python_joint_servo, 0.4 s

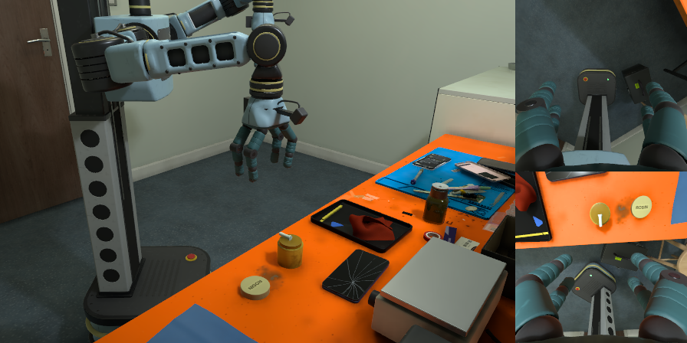R joints 102 92 -94 86 -91 98 -47, 389 -570 183, 0 0 -100, -74 -67 0, 74, tips 19 -44 129, 19 46 131, -19 46 131, -19 -46 131. L joints 116 7 -88 83 -65 98 -12, 410 -45 313, 0 0 -100, 0 -100 0, 112, tips 19 66 131, 19 -66 131, -19 -66 131, -19 66 131. Torso joints 622. Camera 343 -1276 465, 4 92 -39, 100 -4 1
right.servo_j([1.783, 1.598, -1.638, 1.501, -1.585, 1.715, -0.829])
right.gripper.move(0.074)
right.move_thumb(0.019, -0.044, 0.129)
right.move_index(0.019, 0.046, 0.131)
right.move_middle(-0.019, 0.046, 0.131)
right.move_ring(-0.019, -0.046, 0.131)
left.servo_j([2.017, 0.131, -1.534, 1.445, -1.141, 1.713, -0.215])
left.gripper.move(0.112)
left.move_thumb(0.019, 0.066, 0.131)
left.move_index(0.019, -0.066, 0.131)
left.move_middle(-0.019, -0.066, 0.131)
left.move_ring(-0.019, 0.066, 0.131)
torso.move(0.622)

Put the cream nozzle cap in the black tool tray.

right.servo_j([1.724, 1.539, -1.678, 1.385, -1.575, 1.615, -0.886])
right.gripper.move(0.035)
right.move_thumb(0.019, -0.024, 0.110)
right.move_index(0.019, 0.026, 0.110)
right.move_middle(-0.019, 0.026, 0.110)
right.move_ring(-0.019, -0.026, 0.110)
